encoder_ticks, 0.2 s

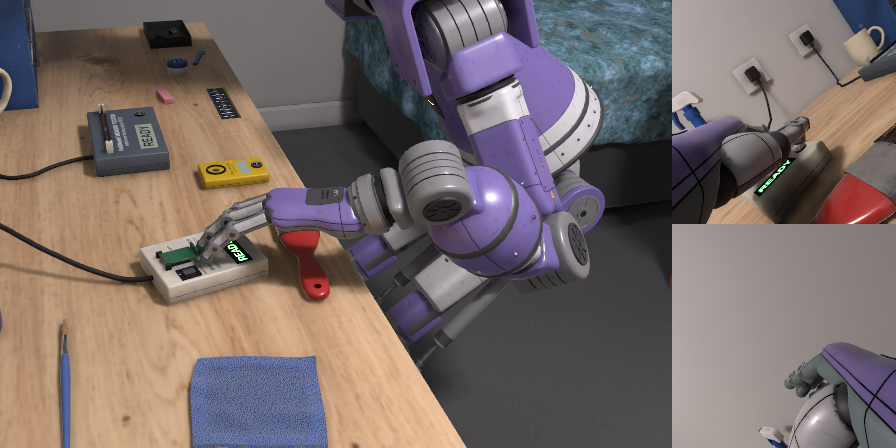R joints 128 18 -34 127 -125 88 -57, 427 82 418, 13 95 -27, 99 -10 13, 96, tips 15 -12 123, 21 106 124, 4 106 125, -13 107 122. L joints 17 27 53 132 80 -75 -28, 405 365 9, 44 -16 -88, -83 30 -47, 12, tips 68 -88 86, 29 -112 119, 6 -119 126, -19 -111 121. Torso joints 244. Camera 591 1146 533, -28 -82 -50, -95 31 3
3501,2256,1663,3494,621,3052,1394,96,15,-12,123,21,106,124,4,106,125,-13,107,122,2245,2360,2649,3552,2957,1200,1731,12,68,-88,86,29,-112,119,6,-119,126,-19,-111,121,244

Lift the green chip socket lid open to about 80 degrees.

3500,2257,1662,3494,621,3051,1394,96,15,-12,123,21,106,124,4,106,125,-13,107,122,2246,2358,2637,3549,2946,1205,1728,12,68,-88,86,30,-112,119,6,-119,126,-18,-111,121,244
